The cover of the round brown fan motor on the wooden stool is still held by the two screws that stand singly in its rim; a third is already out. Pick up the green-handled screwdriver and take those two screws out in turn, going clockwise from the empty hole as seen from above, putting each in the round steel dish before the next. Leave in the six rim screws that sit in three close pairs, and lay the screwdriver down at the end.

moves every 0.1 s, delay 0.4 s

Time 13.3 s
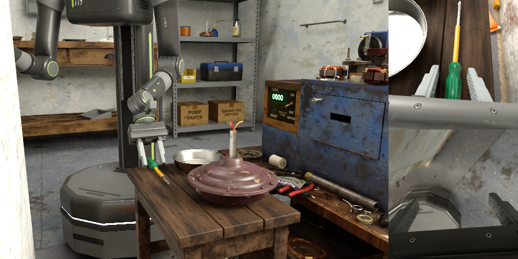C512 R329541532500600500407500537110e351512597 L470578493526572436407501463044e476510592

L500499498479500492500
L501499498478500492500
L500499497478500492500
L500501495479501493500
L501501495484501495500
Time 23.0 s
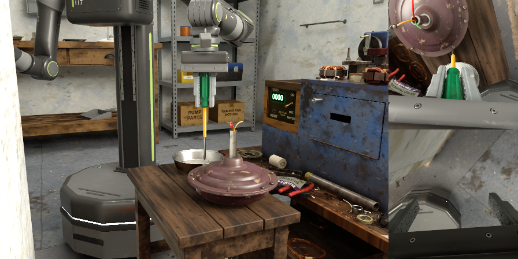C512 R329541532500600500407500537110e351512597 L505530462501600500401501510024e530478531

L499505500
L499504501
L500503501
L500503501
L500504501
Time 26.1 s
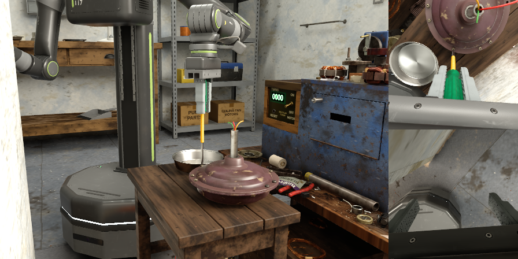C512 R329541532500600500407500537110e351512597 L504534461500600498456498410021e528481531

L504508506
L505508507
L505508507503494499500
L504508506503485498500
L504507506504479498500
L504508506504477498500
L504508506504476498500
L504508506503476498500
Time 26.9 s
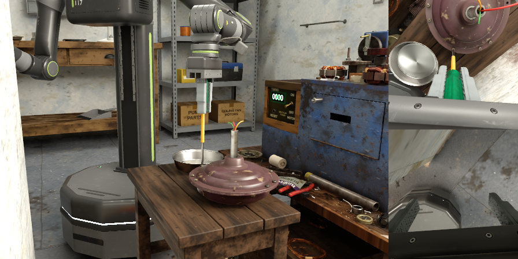C512 R329541532500600500407500537110e351512597 L505534461498600497459496409021e530480533

L504508505503476498500
L504508505504476498500
L503507505504476498500
L503508505503476498500
L503508505503476498500
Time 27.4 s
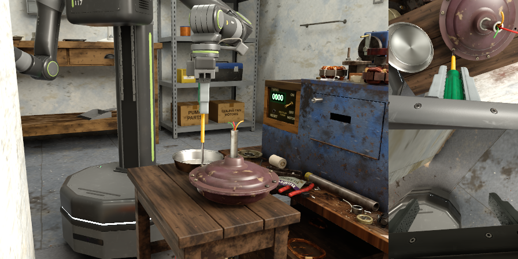C512 R329541532500600500407500537110e351512597 L505534461499600497499497400021e530480533

L504507505503477498500
L504507505503477499500
L504508505503476498500
L503508505503476498500
L503508505503476498500
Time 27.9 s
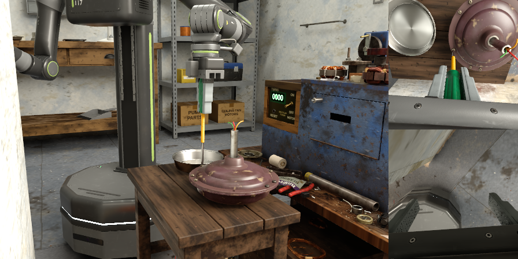C512 R329541532500600500407500537110e351512597 L505534461499600497542498409021e530480532

L504508505502476498500
L504508505502476498500
L504508504503476498500
L504508504503476498500
L504508504502482498500
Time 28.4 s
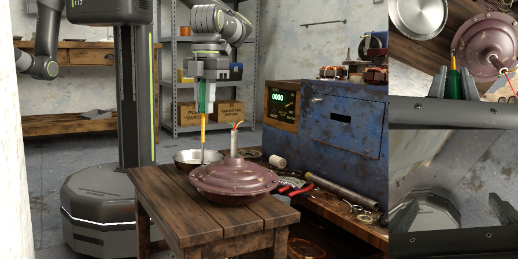C512 R329541532500600500407500537110e351512597 L505534462499600498576499435021e530480532

L504508504502491497500
L504508504502497497500
hold
hold
L500506502502477497500
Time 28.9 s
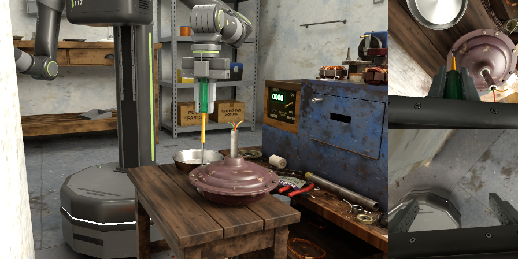C512 R329541532500600500407500537110e351512597 L505534462498600498596501471021e530480532

L497503500502455498500
L498503500502448499500
L499503501501447499500
L500503502500446499500
L501503502500446499500
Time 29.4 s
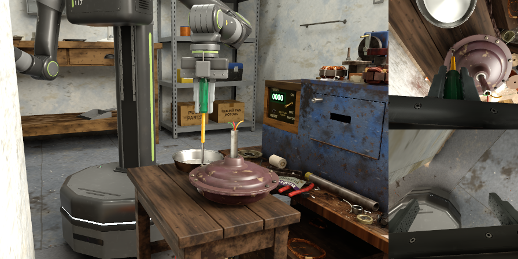C512 R329541532500600500407500537110e351512597 L504534461499600499600501495021e529480532

L502503502500447499500
L502503503500447499500
L502503503500447499500
L502503503501447499500
L502503503501447499500
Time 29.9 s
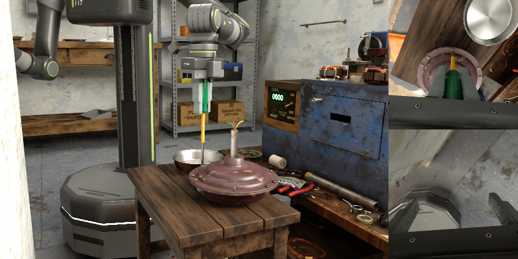C512 R329541532500600500407500537110e351512597 L503534461499600500558501582021e528481531

L502503503502447499500
L502503503502446499500
L502503504502450499500
L502503505502469499500
L502503505502489499500
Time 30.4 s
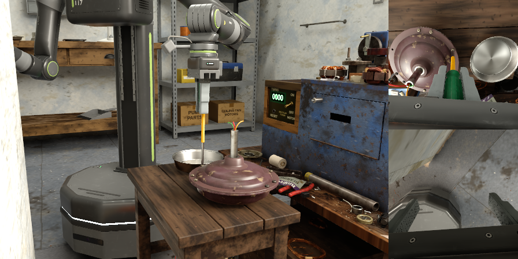C512 R329541532500600500407500537110e351512597 L503534461499600498463502593021e528481531

hold
L501503504503499499500
L502503504
L502500504
L502497504503504499500
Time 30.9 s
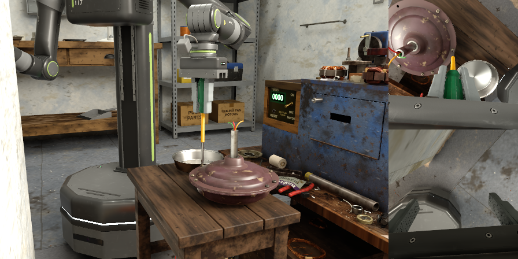C512 R329541532500600500407500537110e351512597 L503534461499600497419501558021e528481532

L500496504503525498500
L500497505502547498500
L499499505501557499500
L500499504500558500500
L500499503500558500500
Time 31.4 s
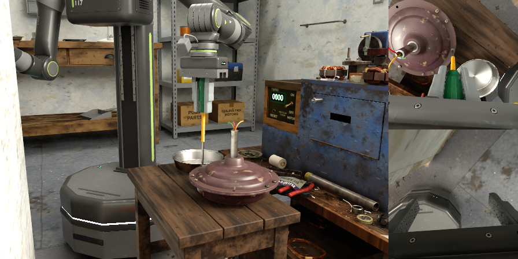C512 R329541532500600500407500537110e351512597 L504533461499600498423501564021e529480531

L500498503500558500500
L499498503500559499500
L500499502500559499500
L501500501501559500500
L501499501501558500500
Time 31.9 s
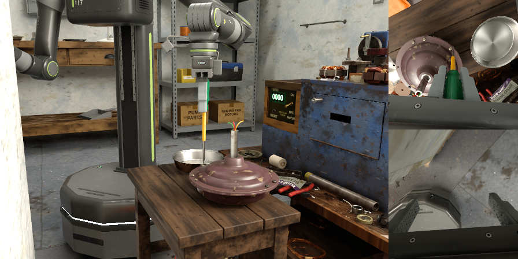C512 R329541532500600500407500537110e351512597 L504533462500600500519500598021e529480532

L502498501500558500500
L502498502499559500500
L502499501500559500500
L501499501500559499500
L500499500500559499500
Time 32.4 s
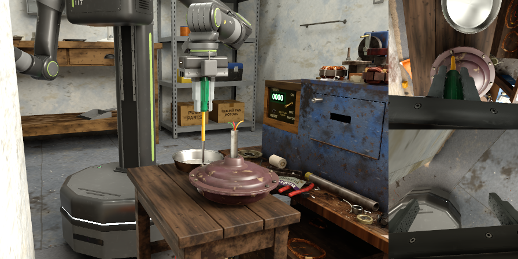C512 R329541532500600500407500537110e351512597 L504533463500600500597500526021e529480532

L501499500500559500500
L501499500500558500500
L501499499500558500500
L500499499500559500500
L499499499500559500500
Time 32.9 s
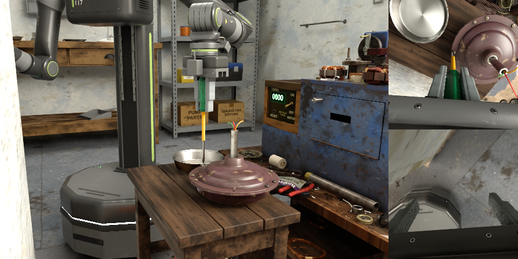C512 R329541532500600500407500537110e351512597 L505533462501600500565500424021e529480532

L499499500499559500500
L499498501499558500500
L499498500500558500500
L497499500500559499500
L498499500500559500500
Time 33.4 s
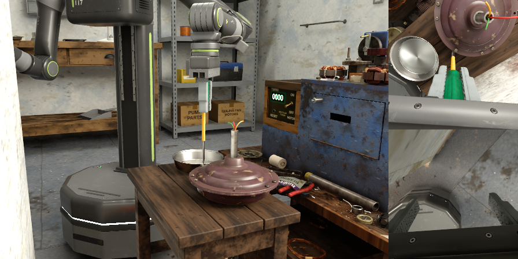C512 R329541532500600500407500537110e351512597 L505533461500600500459500409021e529480531

L498499501500555500500
L499499501500534500500
hold
hold
L499498501500500500500
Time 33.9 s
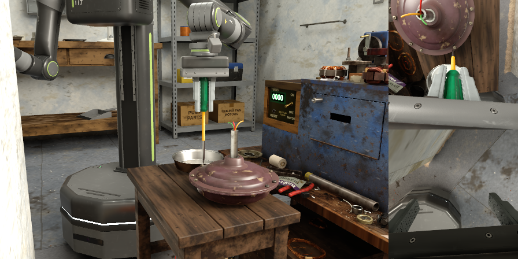C512 R329541532500600500407500537110e351512597 L504533461500600500400500496021e528480531

hold
L498499498
L497500496
L498501497
L500503501499496500500
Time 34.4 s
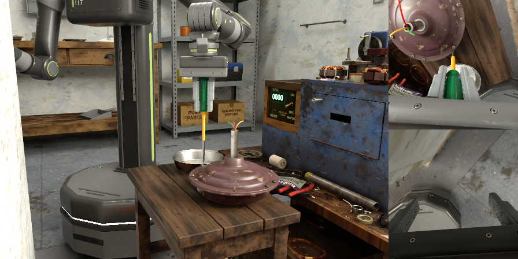C512 R329541532500600500407500537110e351512597 L504533461500600500401500516021e528480531

L500504501499476500500
L500504501499453500500
L500504500500443500500
L499504501499441500500
L499504501499440500500
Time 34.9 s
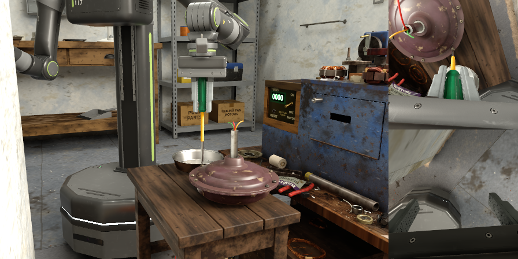C512 R329541532500600500407500537110e351512597 L503533460500600500400500509021e527481529

L500504501499440501500
L500504501499440501500
L500504501499440501500
L499504500499441500500
L498504501498441500500
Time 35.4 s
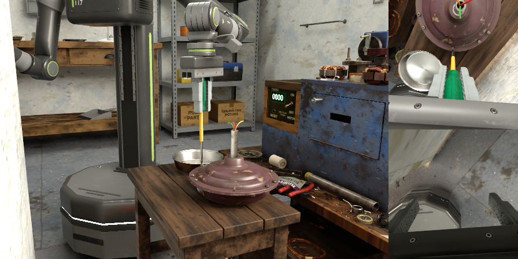C512 R329541532500600500407500537110e351512597 L503533460501600500445501417021e526481529

L500504501498440501500
L499504500498440501500
L499504500498441501500
L498504500498441500500
L500504501497441501500
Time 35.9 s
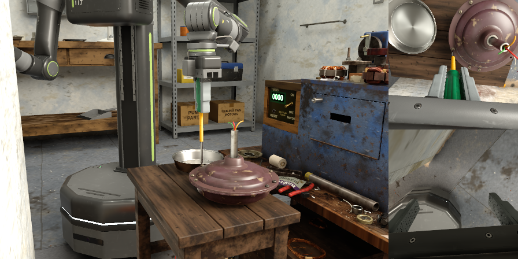C512 R329541532500600500407500537110e351512597 L503533460502600501551500414021e526481529

L500504501497440501500
L500504500498440501500
L499504500498440500500
L499504500498441500500
L500504500498441500500
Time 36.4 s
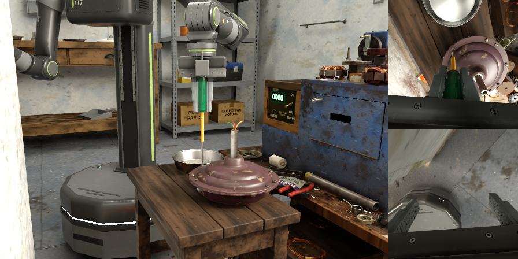C512 R329541532500600500407500537110e351512597 L504533460501600501600499508021e526481529

L500504500498440500500
L500504500498440500500
L500504500498441500500
L500504500498441500500
L500504501498440500500
